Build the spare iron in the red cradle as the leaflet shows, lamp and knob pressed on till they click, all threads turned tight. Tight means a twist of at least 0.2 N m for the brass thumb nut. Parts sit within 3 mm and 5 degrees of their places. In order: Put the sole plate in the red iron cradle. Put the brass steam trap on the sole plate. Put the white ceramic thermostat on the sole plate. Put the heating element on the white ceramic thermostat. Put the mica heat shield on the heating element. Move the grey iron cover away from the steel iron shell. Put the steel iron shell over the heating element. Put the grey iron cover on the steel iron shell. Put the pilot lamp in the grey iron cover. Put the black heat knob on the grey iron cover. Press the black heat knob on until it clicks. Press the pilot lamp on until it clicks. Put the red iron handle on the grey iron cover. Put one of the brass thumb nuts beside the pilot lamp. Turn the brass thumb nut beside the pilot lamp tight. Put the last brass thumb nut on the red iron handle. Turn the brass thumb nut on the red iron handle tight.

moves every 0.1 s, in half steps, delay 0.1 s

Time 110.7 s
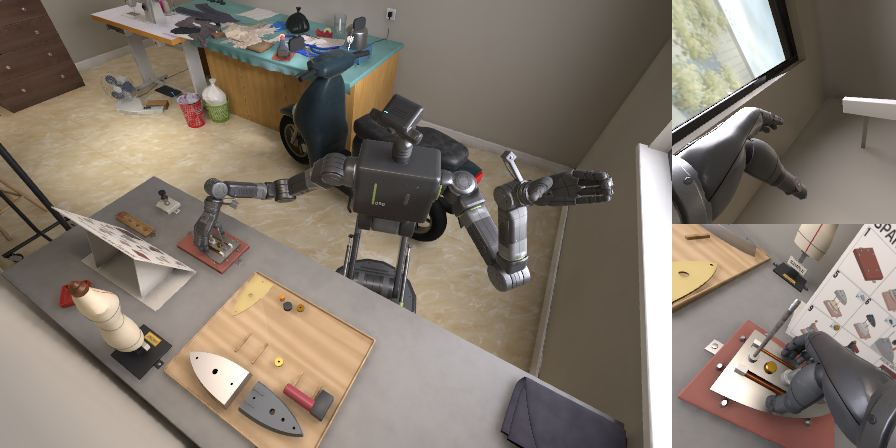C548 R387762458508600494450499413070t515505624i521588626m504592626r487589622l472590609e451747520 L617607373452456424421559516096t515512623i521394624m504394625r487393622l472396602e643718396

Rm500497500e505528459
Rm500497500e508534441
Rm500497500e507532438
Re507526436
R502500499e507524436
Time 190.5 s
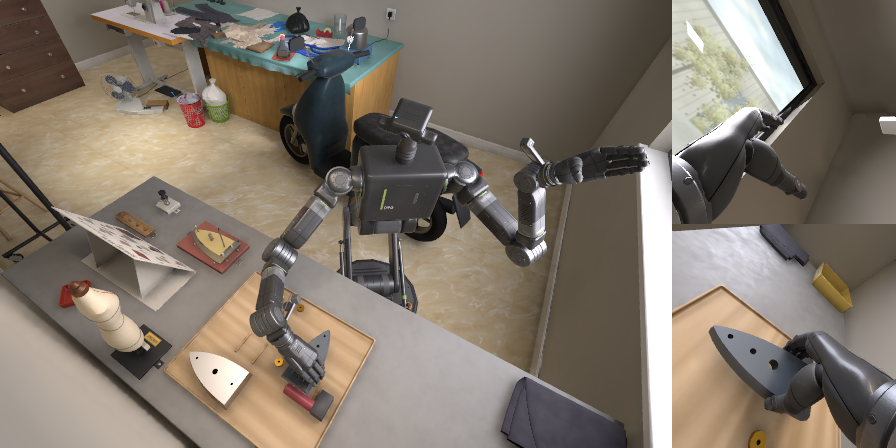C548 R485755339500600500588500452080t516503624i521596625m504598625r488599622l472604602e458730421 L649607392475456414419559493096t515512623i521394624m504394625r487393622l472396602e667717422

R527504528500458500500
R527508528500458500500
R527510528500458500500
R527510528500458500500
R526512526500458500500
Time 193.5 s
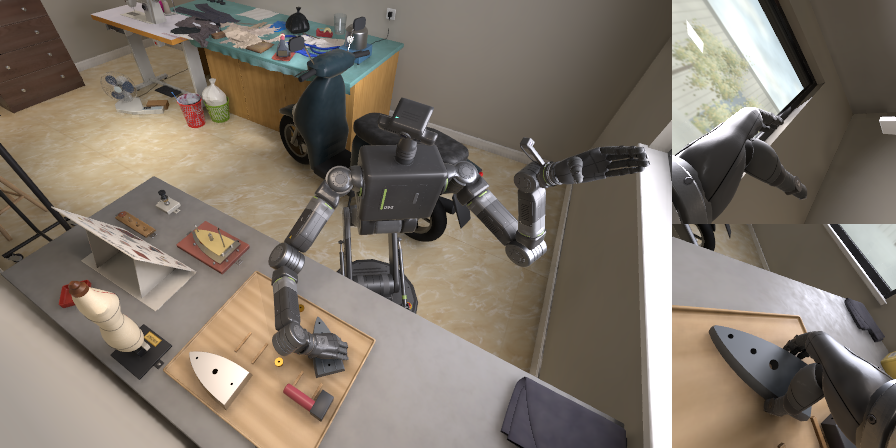C548 R499768353500600501597500525085t516500624i521599625m504600625r487600622l472606601e465731416 L649607392475456414419559493096t515512623i521394624m504394625r487393622l472396602e667717422

Rt500487499i500509498m500510498r500511497l500510492
Rt500484496i500513494m500515494r500513494l499514488
Rt500485494i500514492m500516491r500515491l497514486
Ri500509494m500510494r500510493l498509491
Rt499495497i500503498m500503498r500505497l499503496
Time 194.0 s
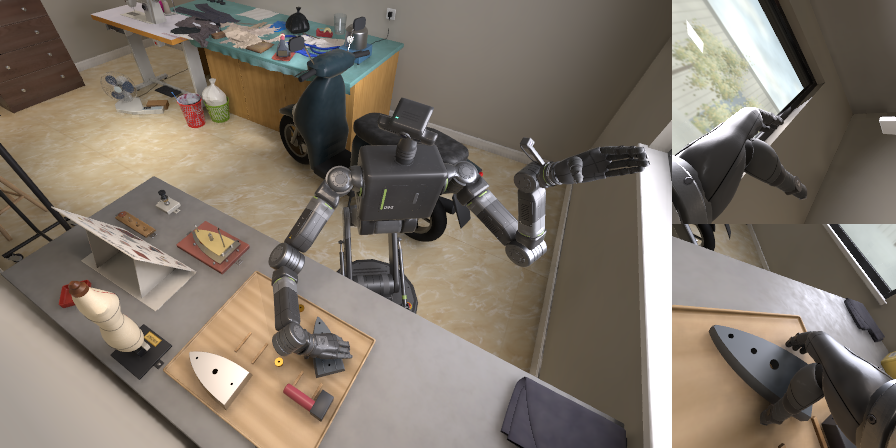C548 R499768353500600501597500525096t516484621i521612620m504615620r487615617l471619590e465731416 L649607392475456414419559493096t515512623i521394624m504394625r487393622l472396602e667717422

Ri500499501m500498502r500499501l500499501
Rm500496503r500497503l501497503
R501496502i500499501r500496503l501497504
Rt502500500r500496502
R499490502l501496504
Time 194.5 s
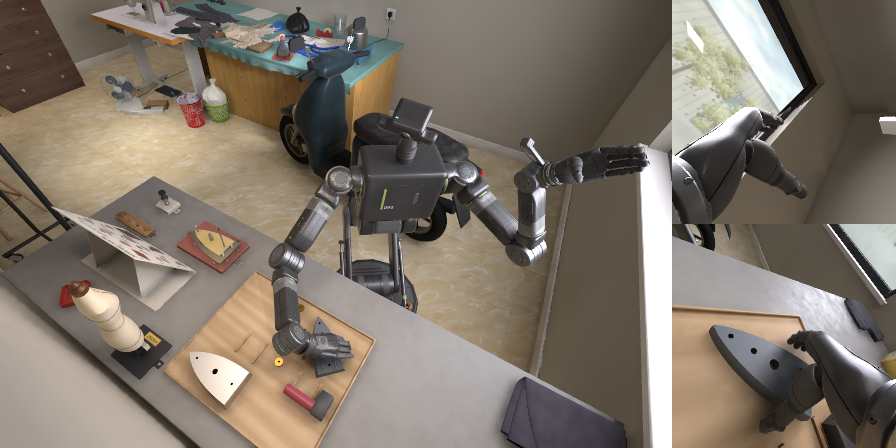C548 R499768353500600501597500525096t515478618i521615619m504616620r487618616l471621588e465731416 L649607392475456414419559493096t515512623i521394624m504394625r487393622l472396602e667717422

R496468501500502500500l501496504
R494442500500506500500l501496504
R482426497500518500500l500496504
R467428495500530500500t499500500l500496503
R456452492500538500500t498500500l500497502
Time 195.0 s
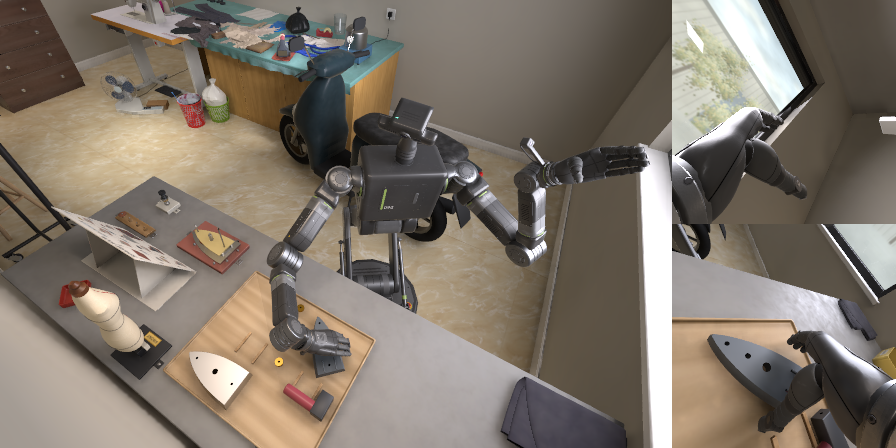C548 R497759352500600501598500521096t517479618i521614619m504615620r487615616l472615594e463728416 L649607392475456414419559493096t515512623i521394624m504394625r487393622l472396602e667717422

R454478490500540500500
R451494489500542500500
R451496489500542500500
R453498488500542500500
R453498488500542500500
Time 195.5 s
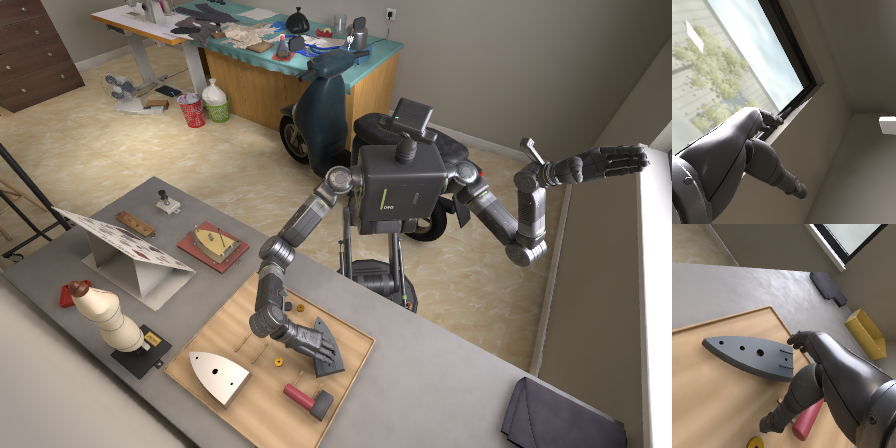C548 R486753349500600501599500487096t515479618i521614619m504615620r487615616l472612596e456727421 L649607392475456414419559493096t515512623i521394624m504394625r487393622l472396602e667717422

R453498488498542501500
R454496490498544501500
R454498490498544501500
R454498490500542500500
R454498490500540500500
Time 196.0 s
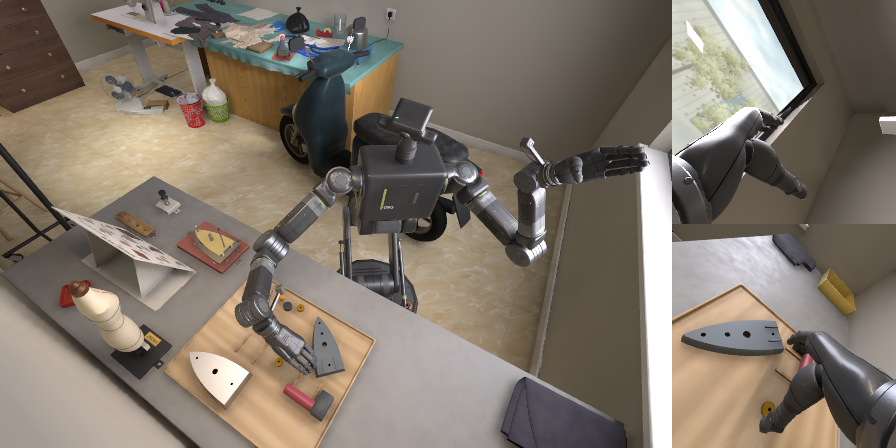C548 R474753346500600500587500451096t515479618i521614619m504615620r487615616l472612596e450727427 L649607392475456414419559493096t515512623i521394624m504394625r487393622l472396602e667717422

R453496488500542500500
R453498488501542502500
R453498488501542502500
R454498490498542501500
R454496490498542501500
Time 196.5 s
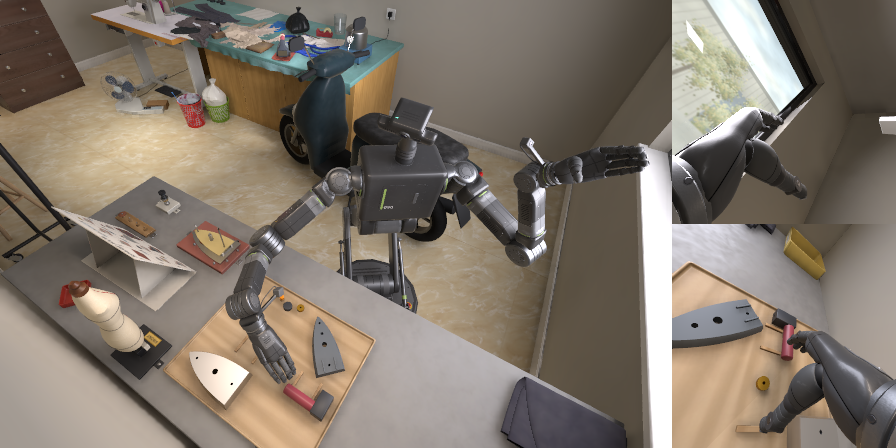C548 R462753343500600501565501424096t515479618i521614619m504615620r487615616l472612596e446727432 L649607392475456414419559493096t515512623i521394624m504394625r487393622l472396602e667717422

R456496490500542500500
R453496488500542500500
R453498488500542500500
R453496488499544502500
R456496490501544502500
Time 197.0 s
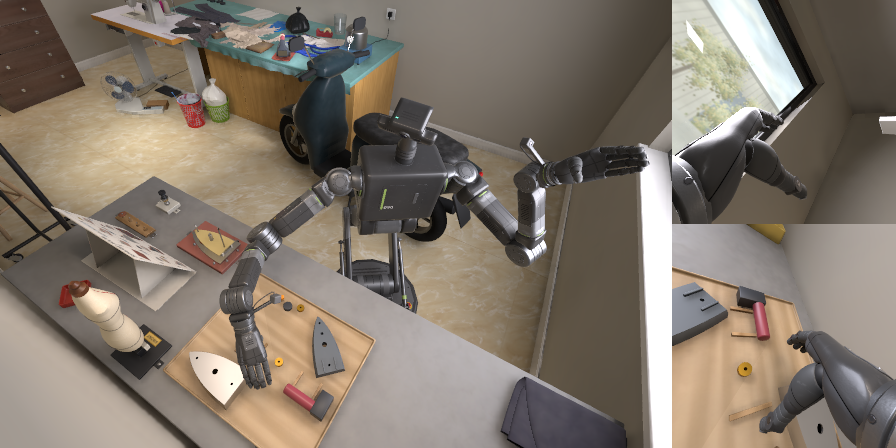C548 R450753339501600500534500406096t515479618i521614619m504615620r487615616l472612596e444726435 L649607392475456414419559493096t515512623i521394624m504394625r487393622l472396602e667718422

R456496490501542502500
R454496490500542500500
R454498490498542501500
R454498490498542501500
R456498490501542502500
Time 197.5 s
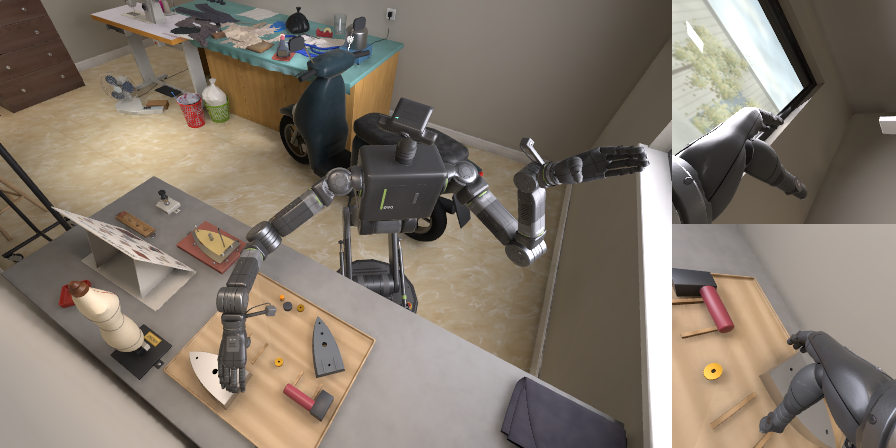C548 R439753336501600500498500400096t515479618i521614619m504615620r487615616l472612596e444725435 L649607392475456414419559493096t515512623i521394624m504394625r487393622l472396602e667718422

R455496488501542502500
R455496488500542500500
R456500490498542501500
R456506492499540502500
R467518493501530502500
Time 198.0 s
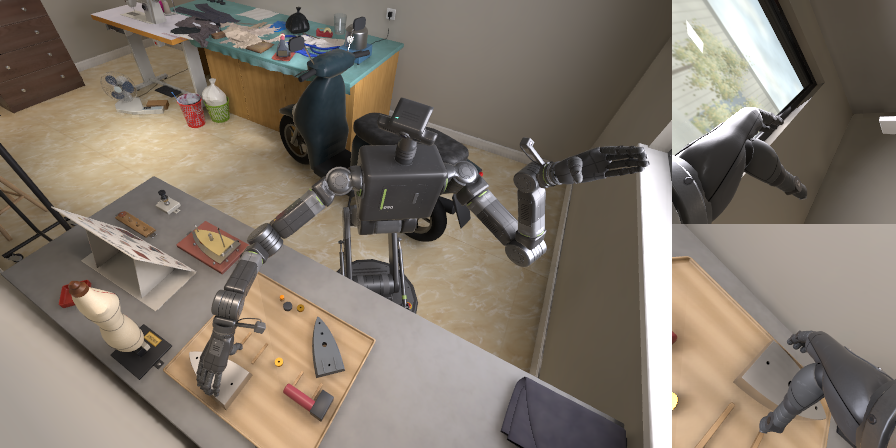C548 R427753333501600500463500407096t515479618i521614619m504615620r487615616l472612596e446724431 L649607392475456414419559493096t515512623i521394624m504394625r487393622l472396602e667717422

R478526496500522500500
R491520498
R496508501
R501498502
hold
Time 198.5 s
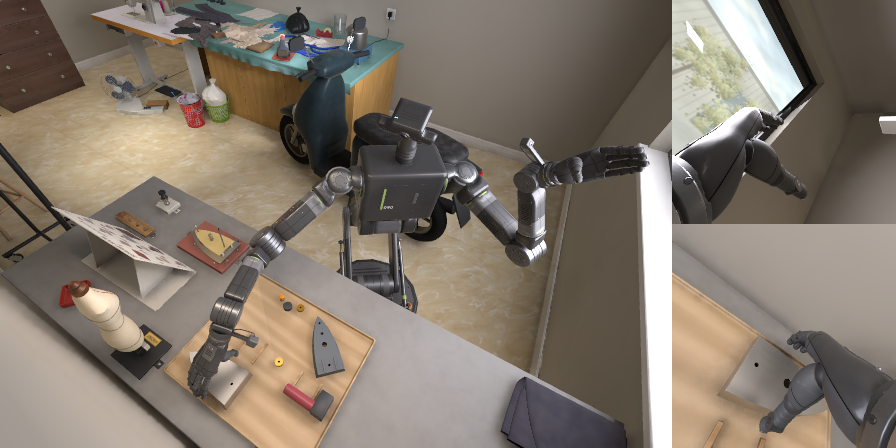C548 R422758331500600500448500415096t515479618i521614619m504615620r487615616l472612596e448725429 L648607392475456414419559493096t515512623i521394624m504394625r487393622l472396602e667717422

hold
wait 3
R502514501
R502530501e499506504
R502540501
R501534502
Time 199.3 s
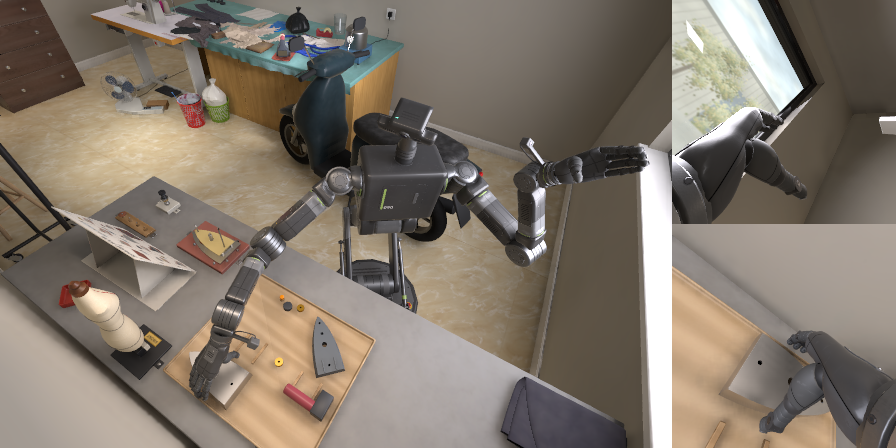C548 R422762331500600500448500415096t515479618i521614619m504615620r487615616l472612596e448725429 L649607392475456414419559493096t515512623i521394624m504394625r487393622l472396602e667718422

R501526502
R501518502
hold
R503502503501500502500
hold
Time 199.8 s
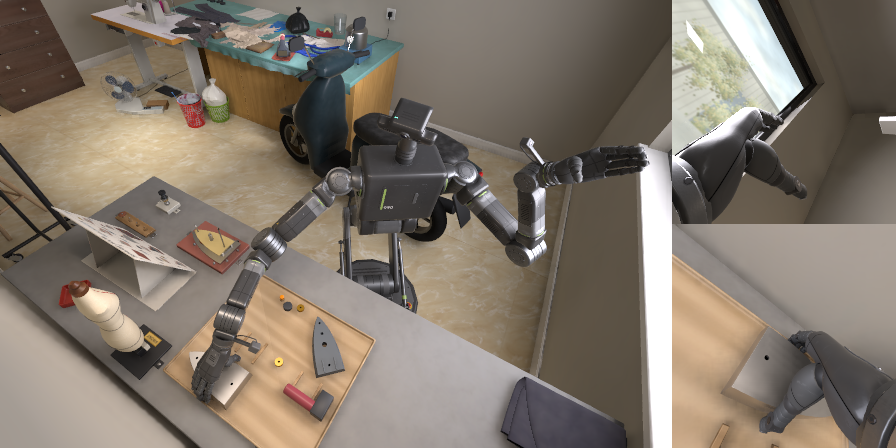C548 R422768331500600500448500415096t515479618i521614619m504615620r487615616l472612596e448727429 L649607392475456414419559493096t515512623i521394624m504394625r487393622l472396602e667717422

hold
hold
Rt500504502i500495503m500495503r500496503l500494505
hold
Ri500495503m500495503r500496503
Rt500504503i500495503m500495503r500495503l500495503
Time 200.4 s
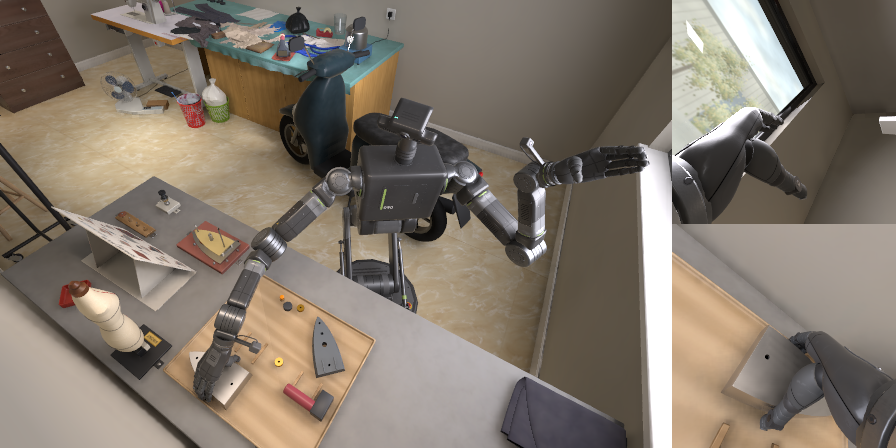C548 R422768332500600500448500415096t515482620i521611621m504611623r487612619l472607600e448727430 L649607392475456414419559493096t515512623i521394624m504394625r487393622l472396602e667717422

Ri501500500m500495502r500494502l500495503
Rt500505502i500500499m500494501r500494502
Rt501502500m500494501r500495501l500499501
Rm500495500r500494500
Rm500494500l500499500
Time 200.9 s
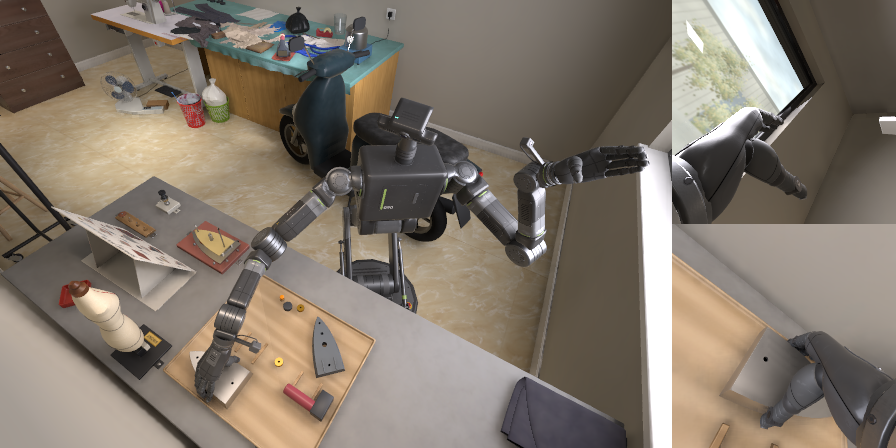C548 R422768332499600500448500415096t515483621i521610622m504603625r488604622l472602603e448727430 L649607392475456414419559493096t515512623i521394624m504394625r487393622l472396602e667717422

Rr500496500l500497502
Ri500499500m500499500r500498500l500496502
Rt500512503i500491503m500498500r500498500
Rt500523505i500486504m500495501
Rt500531505i500483505m500492501
Ri500482505m500491501
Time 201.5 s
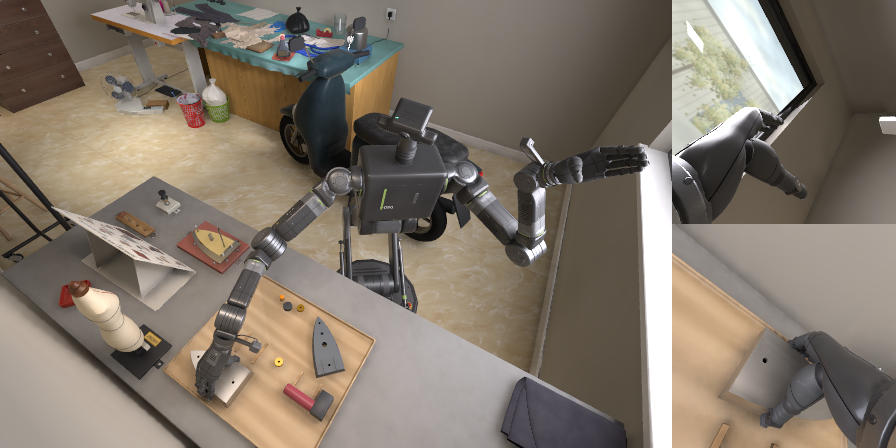C548 R422767332499600500448500415096t515485621i521608623m504600625r488598621l472598606e448727430 L649607392475456414419559493096t515512623i521394624m504394625r487393622l472396602e667718422

hold
Ri500484504
hold
Rm500490500r500495501
R500500500
R500492500
R502482501
R502470501t498525503m500488500
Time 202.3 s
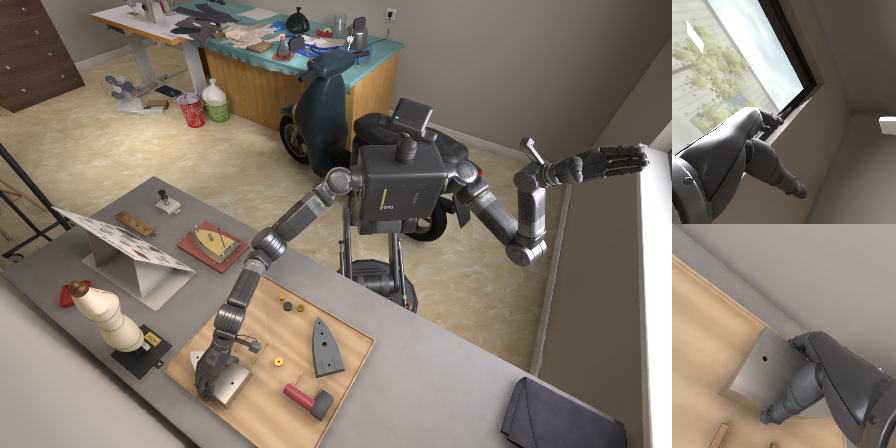C548 R422767332500600500448500415096t516488622i521606624m504602625r487599622l472598606e448727429 L649607392475456414419559493096t515512623i521394624m504394625r487393622l472396602e667718422

R501458502
R501452502
R502454501
R502470501t497522502m501486500
hold
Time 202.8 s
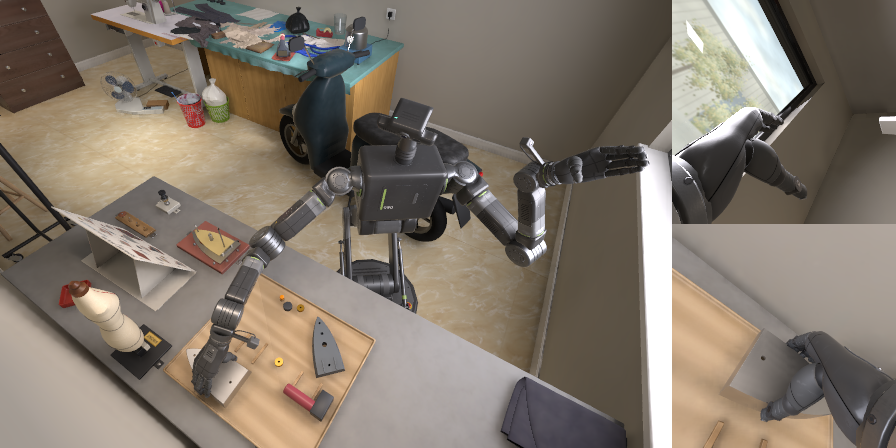C548 R422759332500600500448500415096t516489623i521606624m503602625r487600622l472598606e447724429 L649607392475456414419559493096t515512623i521394624m504394625r487393622l472396602e667717422

R501494502
hold
Rt495521502i499484504r501493501
hold
hold
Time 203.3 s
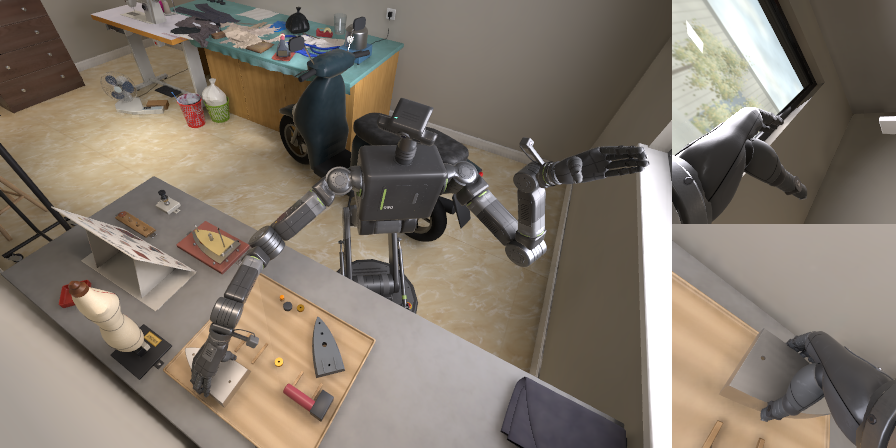C548 R422758331500600500448500415096t516490623i521606624m503602625r487600622l472598606e447724429 L648607392475456414419559493096t515512623i521394624m504394625r487393622l472396602e667717422

R514472513498492501500
R527448523498484501500
R541420534498474499500
R549410540498468499500
R552398543498464499500
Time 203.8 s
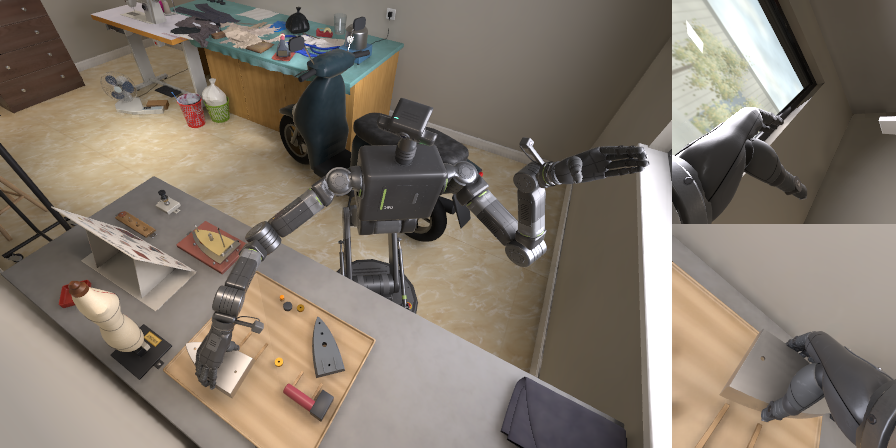C548 R427748336500600499459499409096t515490623i521606624m503602625r487600622l472598606e444723433 L648607392475456414419559493096t515512623i521394624m504394625r487393622l472396602e667717422

R552400543498462499500
R551400542497464497500
R551404540497466497500
R543418534498472499500t496520502i499485504m502485501
R532438526499478498500
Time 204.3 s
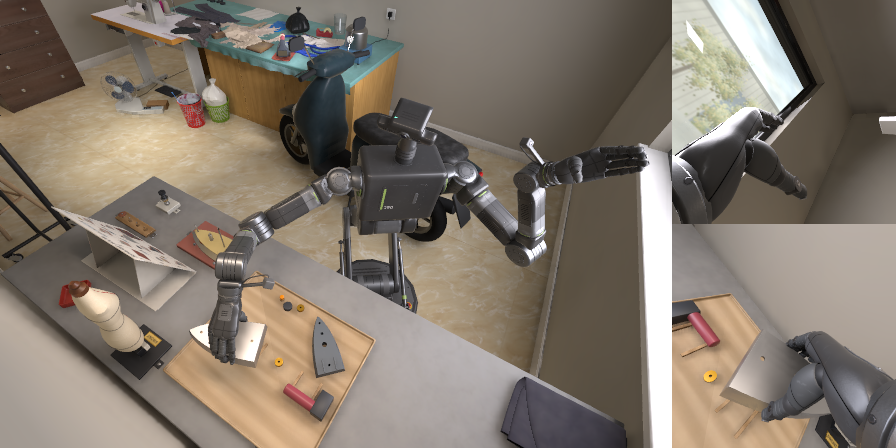C548 R439725345502600496487497401096t515490623i521606624m503602625r487600622l472598606e438716439 L648607392475456414419559493096t515512623i521394624m504394625r487393622l472396602e667718422

R519464515499488498500
hold
R503494503500498500500
hold
hold
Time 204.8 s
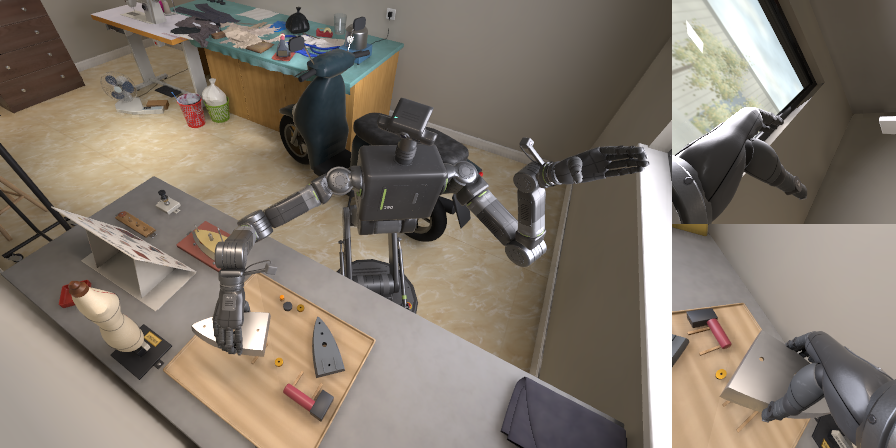C548 R442719348503600496495497400096t515489623i521605624m504603626r488600622l472598606e437714439 L648607392475456414419559493096t515512623i521394624m504394625r487393622l472396602e667718422

B500501497
B501503490
B501505479
B502508467
R502496501 B503511457
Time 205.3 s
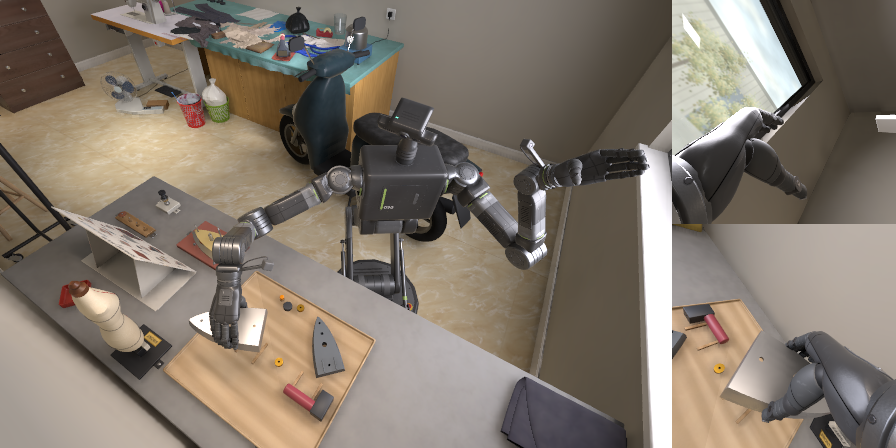C548 R438719352503600496491497400096t515489623i520605624m504602626r488600622l472598606e437714442 L646607388472456415419559496096t515512623i521394624m504394625r487393622l472396602e666718419

B504514447
Rt496519502i500487503r501492501 B504516439
B504518431
B505519425
B506520420
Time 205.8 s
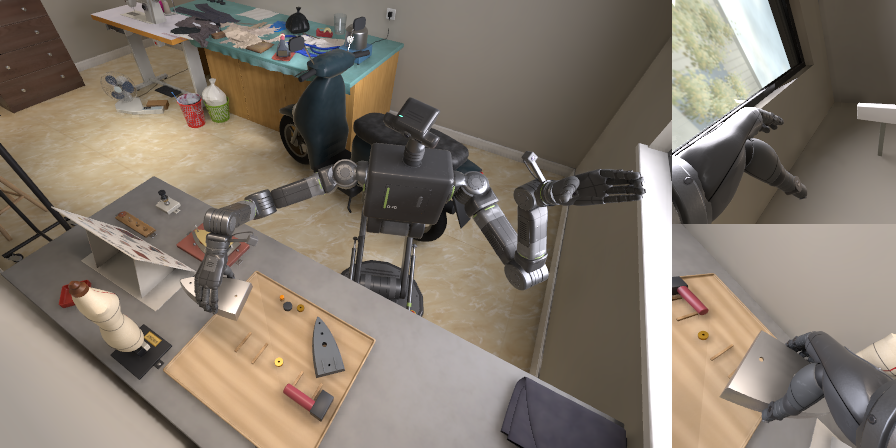C548 R420719380502600496470497405096t514489623i521604624m504602626r488600622l472598606e438714466 L631607371454456423420559514096t515512623i521394624m504394625r487393622l472396602e658718399

B506520419
B506521418
Rt498518502m500485500r500491502 B506521417
B506521420
B506519425
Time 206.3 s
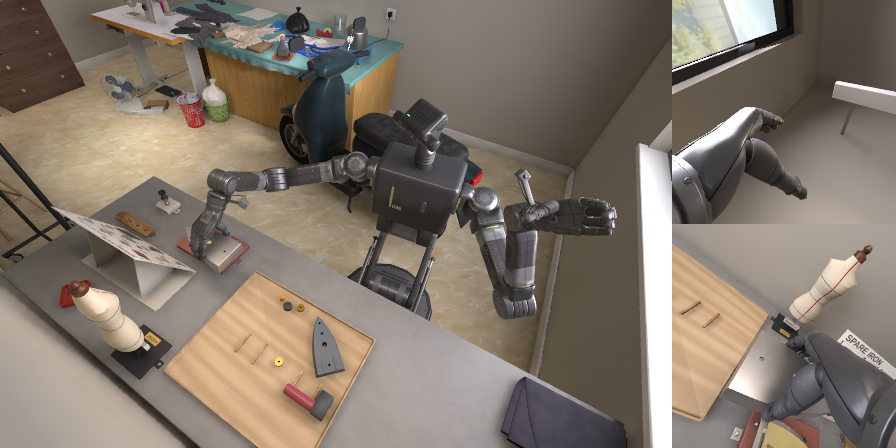C548 R406719424501600495443497418096t514489623i521605624m504602626r488600622l472598606e448714501 L604607353434456440428559537096t515512623i521394624m504394625r487393622l472396602e638718372

Rr500493501 B505518431
B504516437
B503514445
B503511455
B503509465
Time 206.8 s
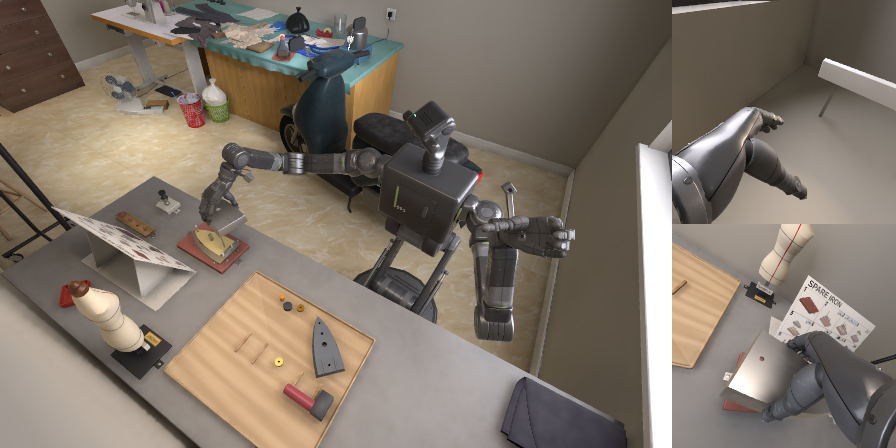C548 R404719459500600495426497433096t515489623i521605624m504602626r487600622l472598606e463714526 L581607345422456456438559552096t515512623i521394624m504394625r487393622l472396602e617718355

B502506475
B501503487
hold
hold
hold
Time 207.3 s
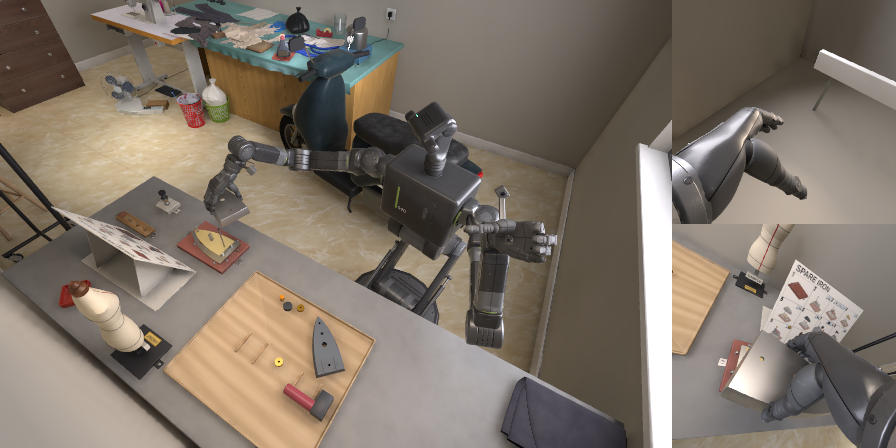C548 R404720469499600495422497437096t515489623i521605624m504602626r487600622l472598606e469714533 L574607344419456461441559556096t515512623i521394624m504394625r487393622l472396602e609718350

hold
hold
R491500490500492500500
R477506479498482501500
R462514467498474501500
R454518461499468502500
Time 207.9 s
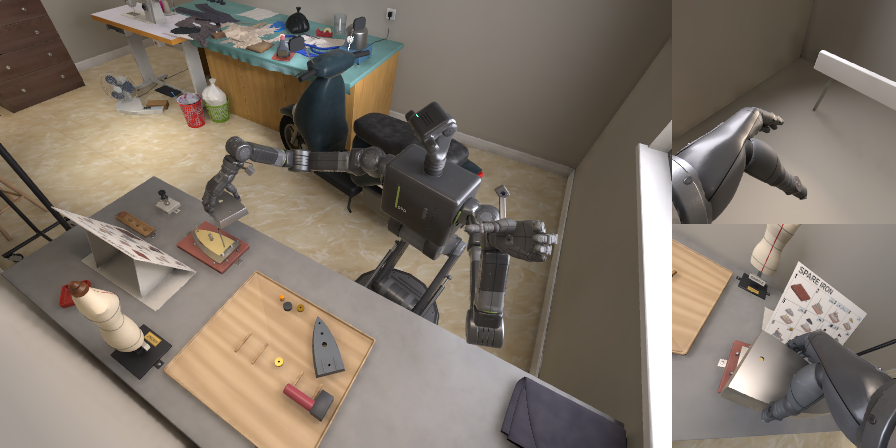C548 R402720467500600495425497433096t515489623i521605624m504602626r487600622l472598606e468714530 L575607344419456461441559556096t515512623i521394624m504394625r487393622l472396602e609718350

R451526458499466502500
R453530459497466503500
R466534468497474503500
R480532481499484502500
R492520494
